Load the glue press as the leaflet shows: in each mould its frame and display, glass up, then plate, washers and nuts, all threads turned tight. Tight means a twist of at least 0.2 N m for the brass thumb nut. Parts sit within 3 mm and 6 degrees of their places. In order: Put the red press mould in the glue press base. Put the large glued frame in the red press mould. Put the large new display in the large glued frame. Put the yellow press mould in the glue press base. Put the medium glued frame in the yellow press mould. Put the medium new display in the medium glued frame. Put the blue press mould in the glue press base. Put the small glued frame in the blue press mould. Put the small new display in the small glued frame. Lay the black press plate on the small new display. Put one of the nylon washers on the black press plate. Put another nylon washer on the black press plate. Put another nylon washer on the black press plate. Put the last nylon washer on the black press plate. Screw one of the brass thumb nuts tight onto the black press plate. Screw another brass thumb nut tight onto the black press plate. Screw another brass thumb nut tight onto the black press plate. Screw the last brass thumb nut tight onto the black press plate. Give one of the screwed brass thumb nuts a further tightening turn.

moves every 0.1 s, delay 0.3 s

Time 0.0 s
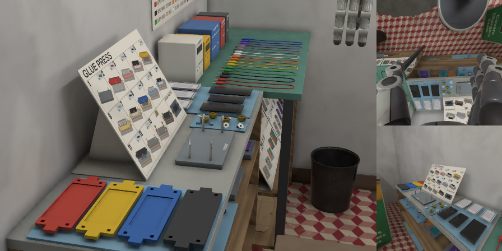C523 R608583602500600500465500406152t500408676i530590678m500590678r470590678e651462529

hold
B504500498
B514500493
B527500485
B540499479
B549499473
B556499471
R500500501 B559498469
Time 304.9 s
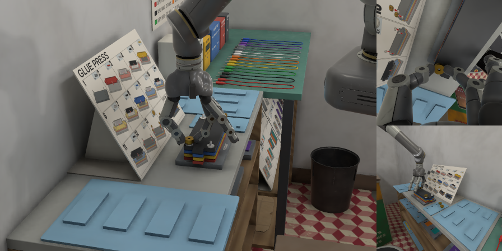C523 R498636549500600501599500515018t500478675i530602673m500519677r470606671e548507488

R500500500500520501500r500498501
R500500500500519500500r500496502
R500500500500513500500
R500500500
hold
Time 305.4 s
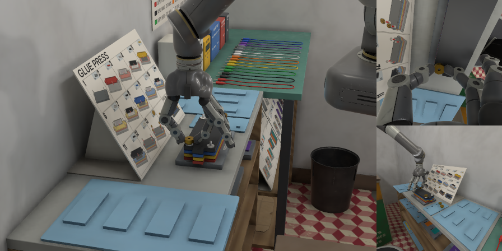C523 R498636549500600501600500491019t500478675i530595676m500520677r470601674e548509485

hold
R500499498t500514495m500478491r500499500
Rt500505499m500492498
R500497498t500499500m500501500r500501500
R500495498t500498500m500502500r500501500
R500492499t500497499m500503499
R500489500t500497499m500502499
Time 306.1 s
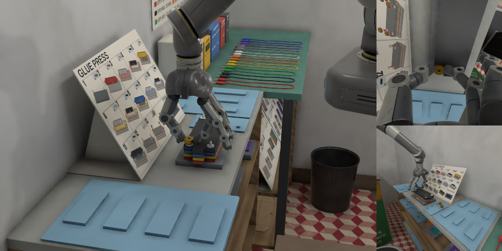C523 R498636550500600501599500483019t500477675i530594677m500520677r470597676e548511484

R502486505499499500500t500498500i500506497m500503500r500505497
R503484512500497500500t500497501i500517491m500503501r500514491
R505487521500488500500i500517491m500503501r500520487
R507493529500478499500t500498501i500516490
R509497538500468499500i500514490r500513490e489483535
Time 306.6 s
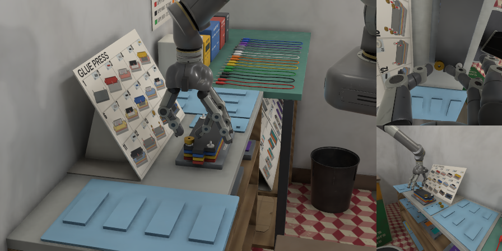C523 R498631550500600500599500484027t500474675i530595676m500524677r470599675e550507485

R511498544500460500500t500499500i500511491r500508494
R512499544500456500500t500499500i500508493
R511499543500454500500r500503498
R510499541500454500500
R510499539500454500500
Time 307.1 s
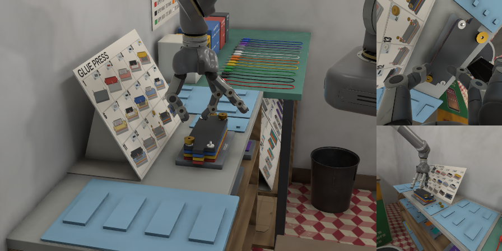C523 R503627568500600500595500532032t500472676i530620661m500527678r470622659e546497502

R510499540500453500500i500501499r500501499
R510499541500452500500
R511500542501453500500e503494543
R511501543501454500500e503497542
R511505542500455500500e503500544
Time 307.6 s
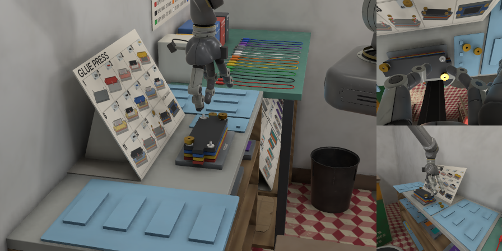C523 R509626591500600500532500595032t500471676i530624657m500527678r470623659e545488531

R511510542500458500500e503505544
R509516533500466500500
R505521520500474500500
R502523509501485500500
R501523502501495500500
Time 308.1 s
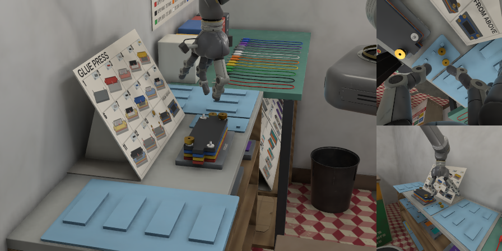C523 R515629615500600500446500584032t500471676i530625657m500527678r470623658e547487556

R500515500
R500506500
hold
hold
R499508500500500501500
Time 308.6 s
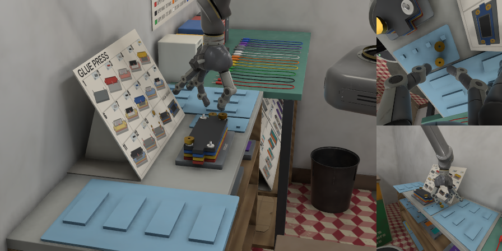C523 R516640620501600500426501568033t500471676i530625657m500527678r470623658e544493566

R498516500
R499517500
R500513500
R500507499
hold
